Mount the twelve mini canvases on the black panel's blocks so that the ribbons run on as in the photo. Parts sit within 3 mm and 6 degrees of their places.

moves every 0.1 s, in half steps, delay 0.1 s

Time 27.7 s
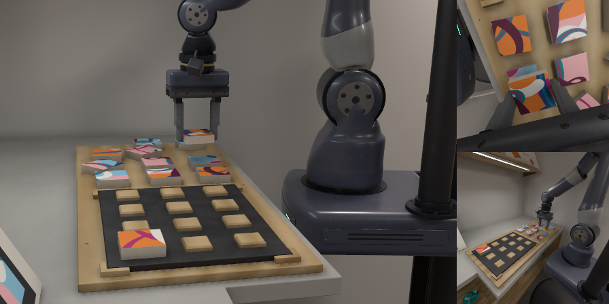C514 R488569535500600501404500470054e551455538

R508500358497504500500
R509500357
R510500359498502499500
R509502357498502499500
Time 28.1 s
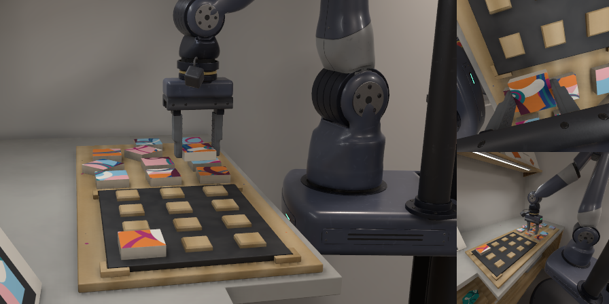C514 R490569501499600501404500472054e545456530

R507502357
R507500360497502500500
R508502358497504500500
R509506364
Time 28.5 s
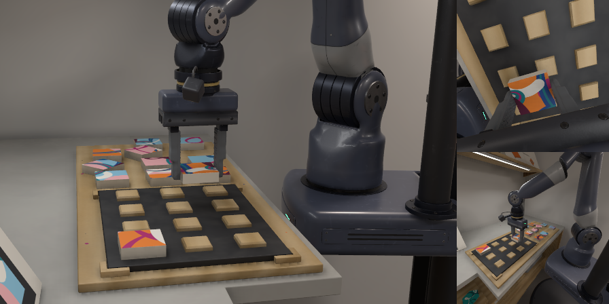C514 R492569470499600501403499474054e538460515

R507508370498502499500
R505510393498502499500
R504514412
R502512442
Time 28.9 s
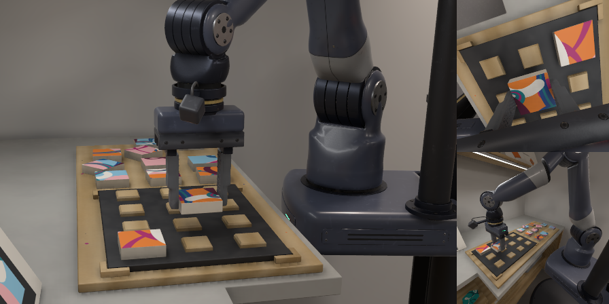C514 R494571444500600501403500476054e533467500

R502510467
R501504486
hold
hold
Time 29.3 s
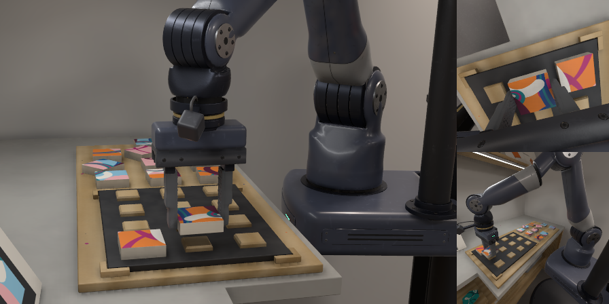C514 R494573437500600500403500476054e532469497

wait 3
R500498503
hold
R500498503
hold
hold
R500506503
R500514503
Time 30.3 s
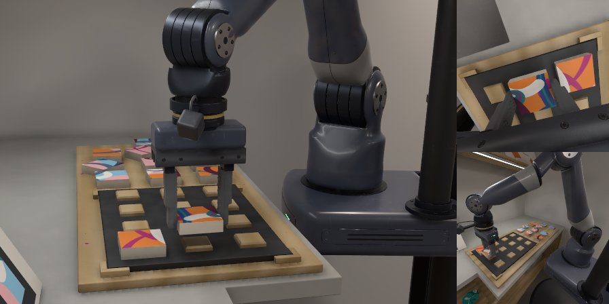C514 R494573437500600500403500476054e532470497

R500520503
R499522502
R500518503
R500516503
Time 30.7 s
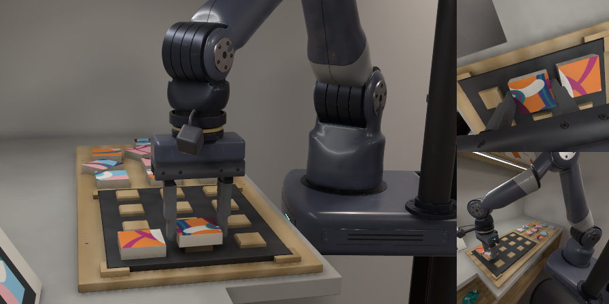C514 R494577437500600500403500476054e531471495

R500512503
R500508503
R500504503
hold
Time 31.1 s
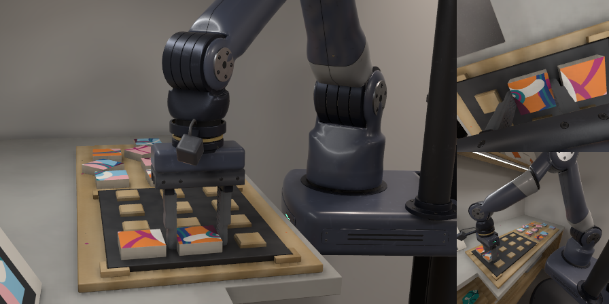C514 R494580437500600500403500476054e530471494

hold
R500498503500500500500
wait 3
R500498500500500500510
R500498500500500500506
hold
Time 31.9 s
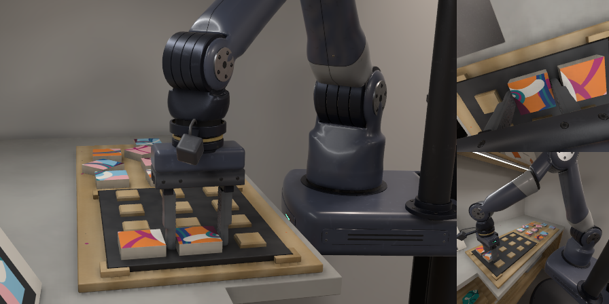C514 R493580437500600500403500476060e530471494

R500500503
R500496503
R500488503
R500476503
R501464506
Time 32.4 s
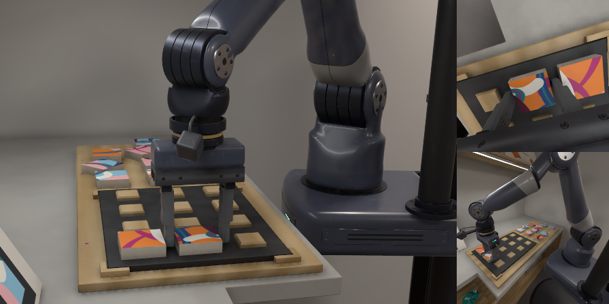C514 R493577437500600500403500476060e531471495

R502460518500500500507
R502466546500502500500
R502476576
R504488604500502500500
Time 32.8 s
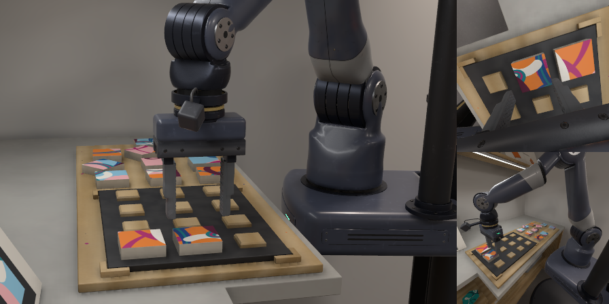C514 R494571444500600500403499477060e533467501

R503496626
R505498634501502498500
R505498634501504498500
R505498637502504501500
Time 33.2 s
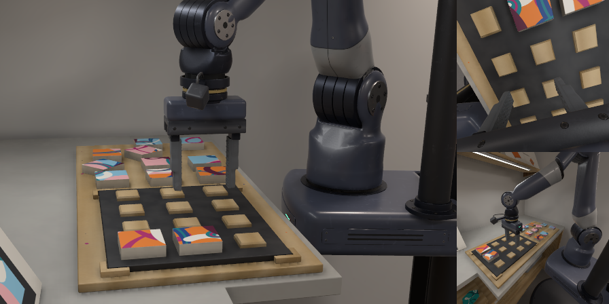C514 R495570471500600499402500478067e539460516

R505500637
R505504634502502501500
R503506630
R502510620503502500500
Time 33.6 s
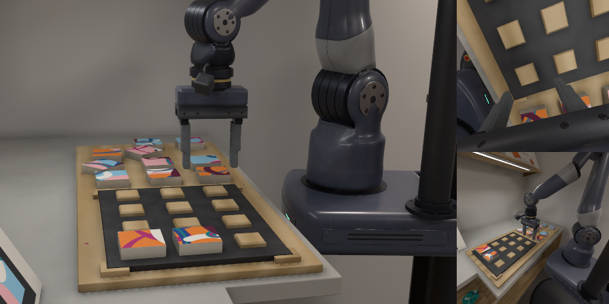C514 R496571504500600499402500480067e550455534

R503512598503502500500
R501510570502502501500
R500508542
R499504519
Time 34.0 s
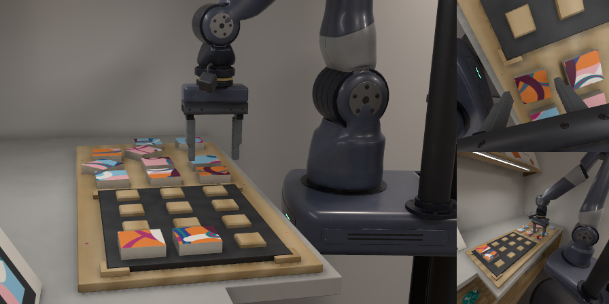C514 R496573519500600499402500482067e553455536

hold
hold
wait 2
R500500500
hold
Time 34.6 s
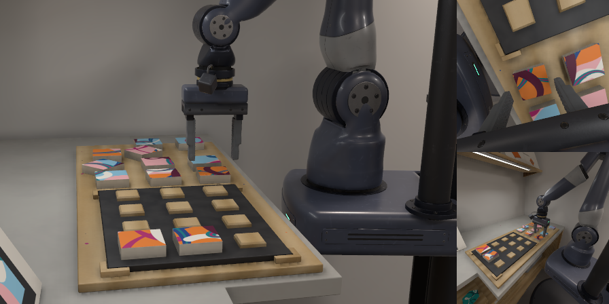C514 R496574520500600500402500482067e553455537

R500500500
hold
R500500500
hold
R500502500
R500508500
R500516500
R500524500
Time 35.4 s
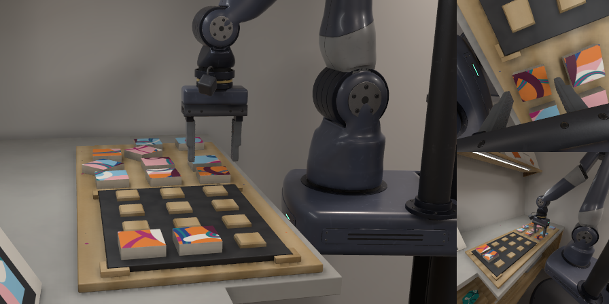C514 R496575520499600500402499482067e551455536

R502528501
R502526501
R502520501
R500514500
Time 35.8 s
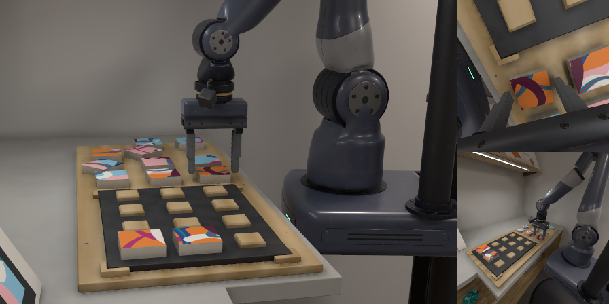C514 R496581520500600500402500482067e546456534

R502510501
hold
hold
R499500502500500500478
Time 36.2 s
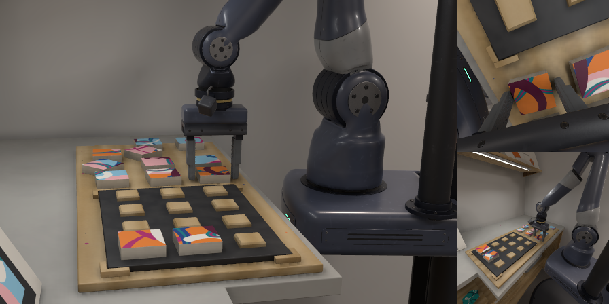C514 R496582520500600500402500482067e544456534

hold
hold
hold
hold
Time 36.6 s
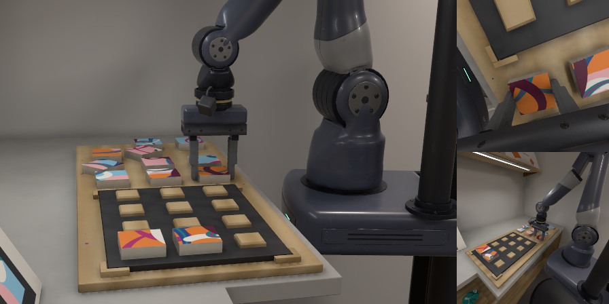C514 R496583520500600500402500482055e544456534

hold
R502486501
R500470500
R501456496500502500500
R501448488500506500500
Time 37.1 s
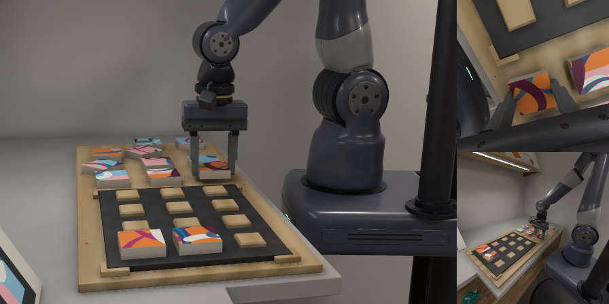C514 R496578519500600500402500482054e550455535

R506454467498518499500
R512466442498534499500
R517484411501550498500
R522494388500562500500
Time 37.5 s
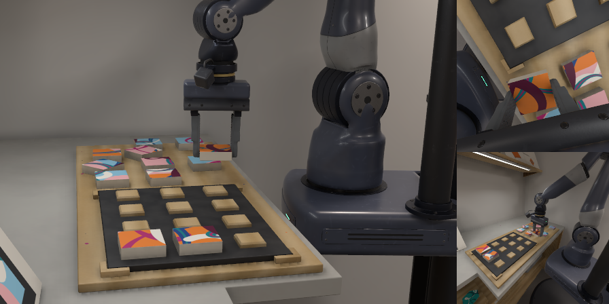C514 R498569510499600500400499501054e554455536

R523502379498566499500
R525502373498570499500
R524502374498570499500
R524502374497570500500
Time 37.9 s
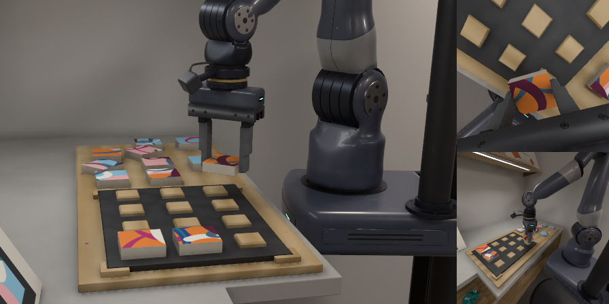C514 R503569483500600501413499550054e547456526

R525504373497572500500
R525508375498570499500
R524512381498566499500
R519514398498558499500
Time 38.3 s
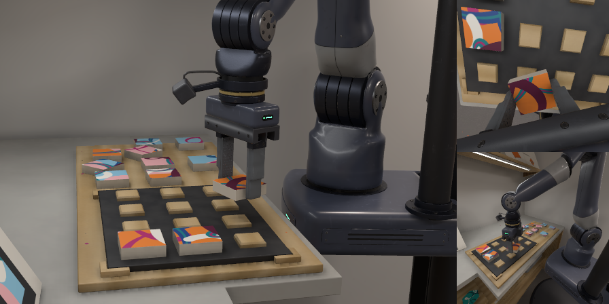C514 R508570455500600501450499587054e542461510

R514514429497540500500
R509510457497524500500
R504506481498512499500
hold
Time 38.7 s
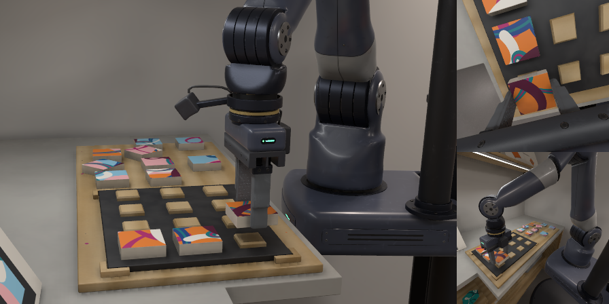C514 R511573442500600500474500596054e541464503

hold
R499498502
R499500502
R498506503
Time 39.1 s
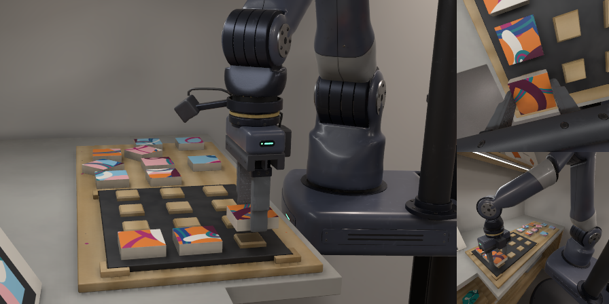C514 R511573441500600500475500597054e541465502

R496514505
R498520503
R500522503
R500518503
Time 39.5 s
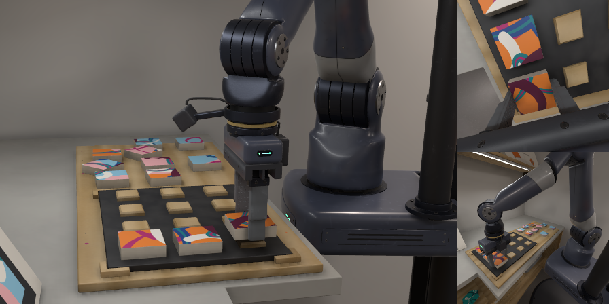C514 R510577441500600500475500597054e540465500

R500514503
R500512503
R502510501
hold
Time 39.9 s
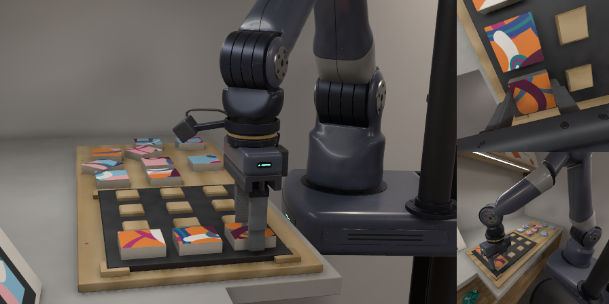C514 R511580441500600500475500597055e539467498

hold
R499502502500500500510
R499502502500500500506
hold
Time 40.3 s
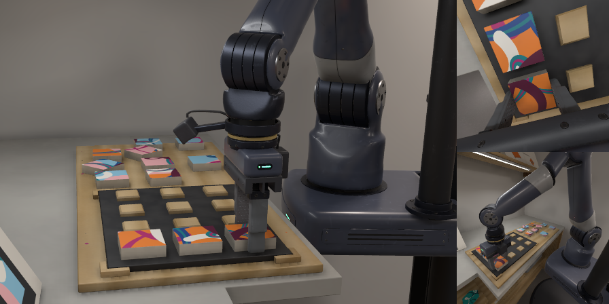C514 R510580441500600500475500597060e539467498

hold
R502498501
R502488501
R500476503
R499466504
R496460509500500500507
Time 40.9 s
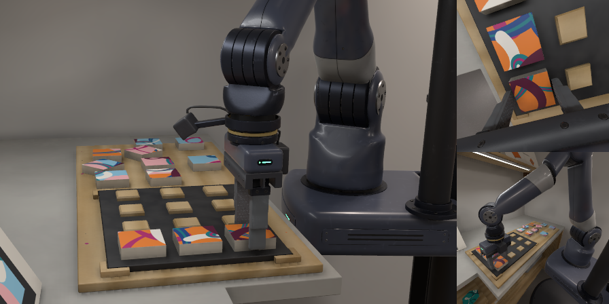C514 R510578441500600500475500597060e540466500

R489462526500496500500
R481472548500492500500
R469484571500490500500
R458494593500486500500
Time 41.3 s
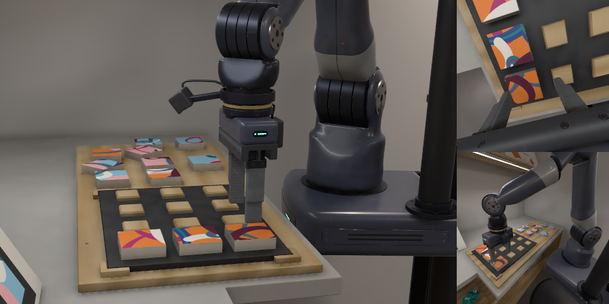C514 R507570449500600500472500596067e541461509

R450498614500482500500
R445500625500480500500
R442500633500480500500
R441498630502480501500
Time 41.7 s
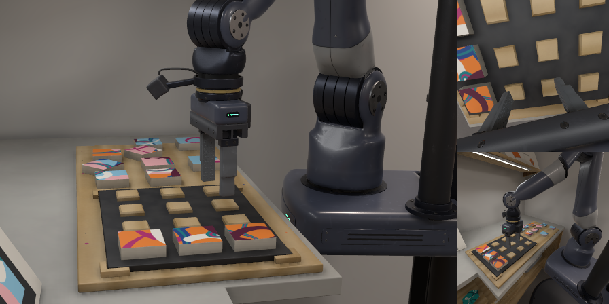C514 R496570474500600499459501591067e541458522

R442498633502480501500
R440500634502478501500
R440500634502478501500
R440500634502480501500
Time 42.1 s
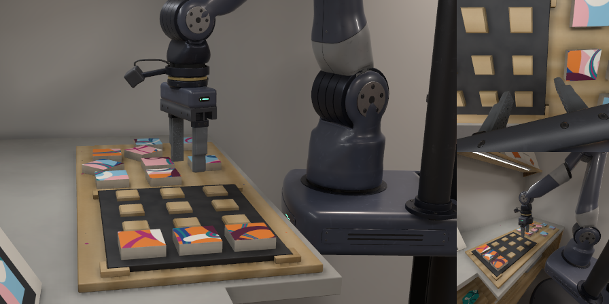C514 R483570502501600499445501583067e541457531

R439500633502480501500
R440500632502480501500
R441504630502480501500
R445508625502480501500
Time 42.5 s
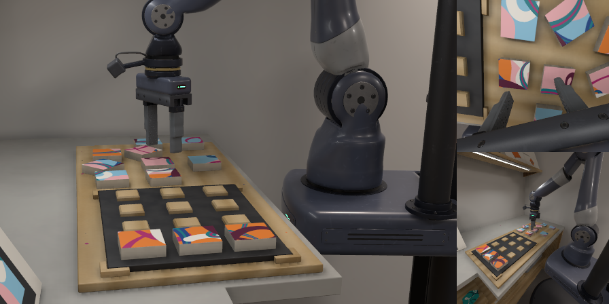C514 R470570531501600499433501574067e534459537

R454512605503484502500
R462512584503486502500
R474512557502490501500
R484510536
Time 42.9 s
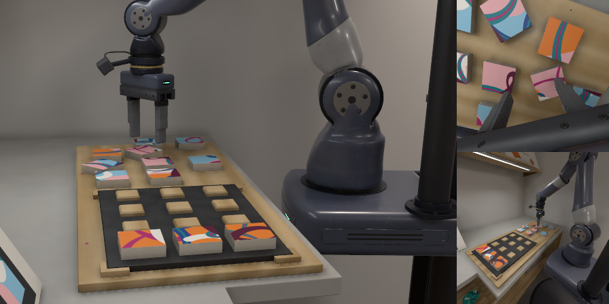C514 R462572550500600499425501567067e527461542

R491504516502498501500
hold
R500500500
hold
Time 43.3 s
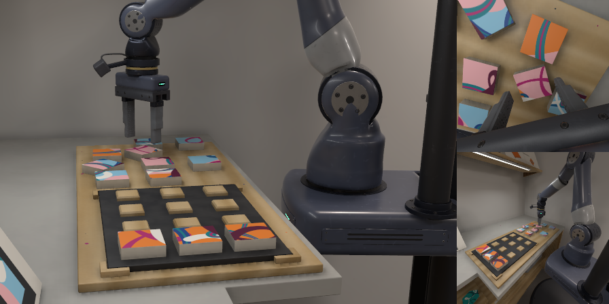C514 R460573555500600500424500565067e524462544

hold
hold
R503498500
hold
hold
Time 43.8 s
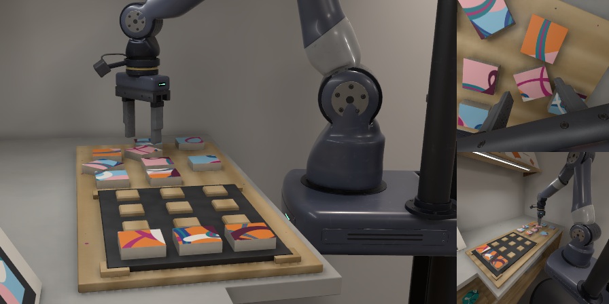C514 R460573555500600500424500565067e524462544

hold
R502508501
R500516503
R500522503
R502526501
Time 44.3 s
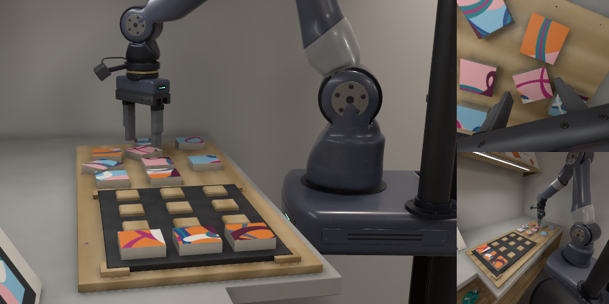C514 R460577555500600500424500565067e522463544

R502524501
R500522500
R500516500
R502510501
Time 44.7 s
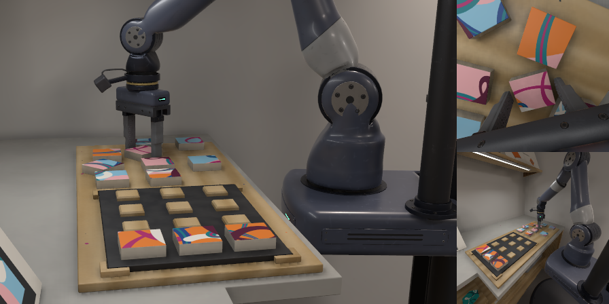C514 R460581555500600500424500565067e520464545

R502504501
hold
R500500500500500500478
hold
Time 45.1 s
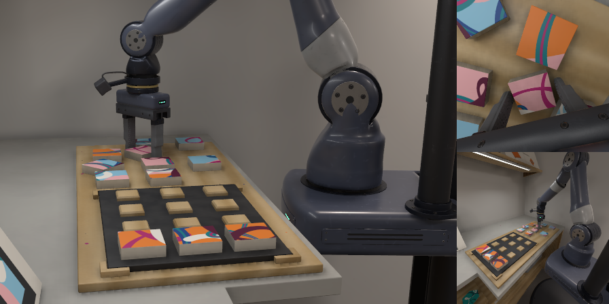C514 R460582555500600500424500565067e519465545

hold
hold
hold
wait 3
R502486501
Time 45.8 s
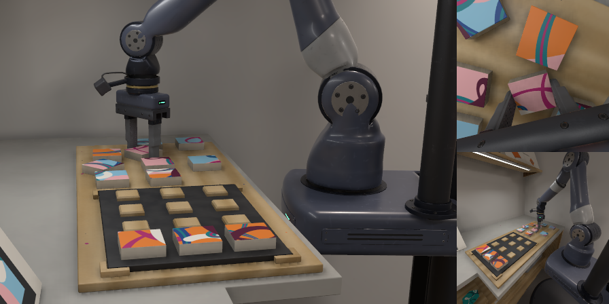C514 R460582555500600500424500565054e519465545

R502472501
R502456497
R501450491500502500500
R503456472500506500500
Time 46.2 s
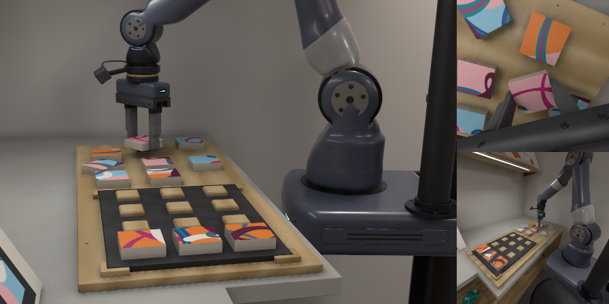C514 R460574554500600500424500565054e524462544

R507466449500508500500
R510482421500512500500
R513494396498518499500
R516498378498520499500
